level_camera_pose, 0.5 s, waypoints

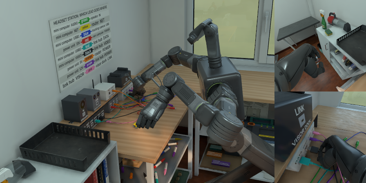R -74 894 2092, -43 86 26, 50 -2 87, 0, tips 17 39 106, 19 53 107, 6 45 63, -10 43 56, -22 42 51. L -14 639 1180, -34 91 23, 57 0 82, 7, tips 17 -31 107, 18 -62 108, 6 -43 74, -10 -40 66, -22 -39 60. Base. Camera 907, -2 38 92, 100 6 0
R482724773457586526550498587000t500500500i500500500m500500500r500500500l500500500 L497660545466591523557500582007t500500500i500500500m500500500r500500500l500500500 B500500500

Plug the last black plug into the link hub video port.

R480723773447579530551501586000t506528478i506475478l501500501 L497660545466591523557500582006
